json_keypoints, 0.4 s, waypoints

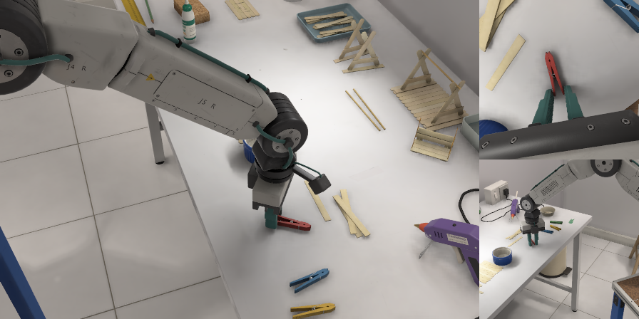R 813 408 764, 0 0 -100, -3 -100 0, 21. Camera 972 -259 1585, -23 68 -70, 95 30 -2
{"arm": {"points": [812.8, 407.8, 884.0, 813.2, 428.4, 764.1, 812.1, 387.6, 764.0]}}

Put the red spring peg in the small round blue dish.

{"arm": {"points": [817.4, 407.8, 883.8, 818.0, 432.8, 763.9, 816.7, 383.2, 763.8]}}
